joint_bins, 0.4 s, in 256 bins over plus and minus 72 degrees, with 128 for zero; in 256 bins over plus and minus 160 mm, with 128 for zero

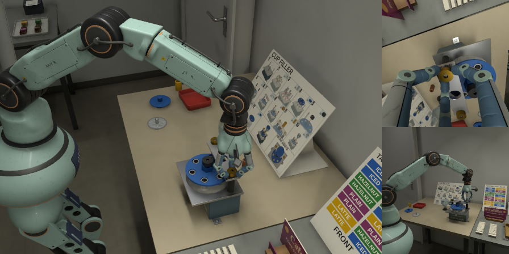R joints 34 47 65 3 63 -168, 526 -354 983, 1 0 -100, -67 74 -1, 24, tips 0 -20 146, 18 10 146, -18 9 146. Torso joints 308. Base. Camera 213 -1031 1727, 22 75 -62, 96 -29 -2

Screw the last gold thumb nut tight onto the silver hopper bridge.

128 128 128 128 129 191 12 128 136 124 119 124 123 137 124 123 128 128 128 128
